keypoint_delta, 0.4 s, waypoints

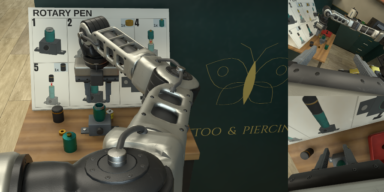R -107 463 726, -2 99 15, 99 0 11, 41. L -425 257 507, 92 34 17, 25 -19 -95, 110. Camera 533, 2 53 85, 100 -5 0

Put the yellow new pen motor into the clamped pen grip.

R529500486506500514507500494
